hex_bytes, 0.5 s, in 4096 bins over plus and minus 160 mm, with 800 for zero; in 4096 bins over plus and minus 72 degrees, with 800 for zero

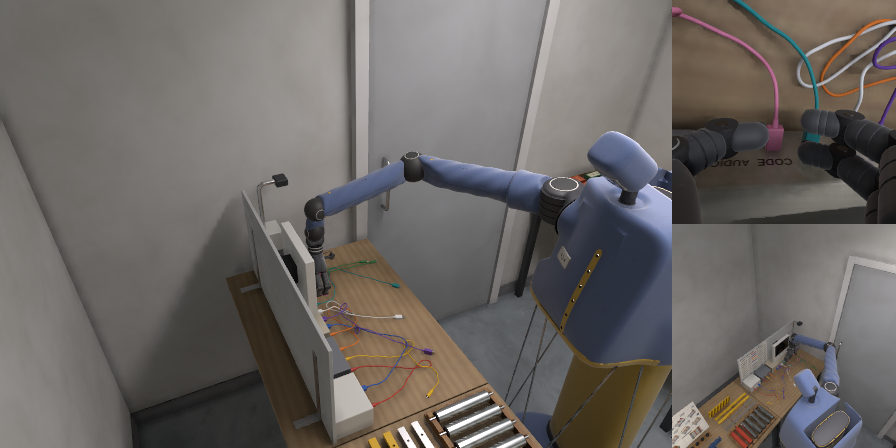R -116 1324 1473, -1 98 -22, 46 -19 -87, 25, tips 0 -24 158, 15 23 160, -15 23 160. Base. Camera 1389, -2 56 83, 100 3 0

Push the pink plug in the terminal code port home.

7867BA934800800800D60800800800800800800800800800800801801
